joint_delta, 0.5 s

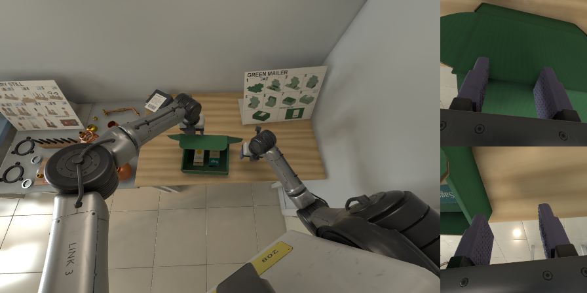R joints -10 11 2 116 20 -99 38, 345 -271 913, 10 15 -98, -53 -83 -18, 54. L joints 82 -6 -114 63 94 -66 37, 538 -102 1021, 0 0 -100, -54 -84 0, 54. Torso joints 611. Base. Head -31 69. Camera 208 -30 1654, 31 -19 -93, -52 -85 0

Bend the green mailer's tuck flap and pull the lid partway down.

R520504509497515486497500 L483575433688403577648501 B500500500
